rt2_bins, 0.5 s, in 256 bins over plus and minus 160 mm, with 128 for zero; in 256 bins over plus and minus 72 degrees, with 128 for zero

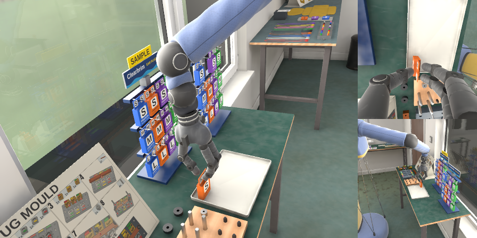R 736 -53 100, -13 -1 -99, -98 -13 13, 17, tips 0 -20 176, 15 19 178, -15 19 178. Base. Camera 325 494 692, 57 -65 -50, -80 -59 -13

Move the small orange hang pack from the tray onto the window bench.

0 128 128 123 128 128 128 240 128 131 128 128 124 128 128 125 128 128 128 128
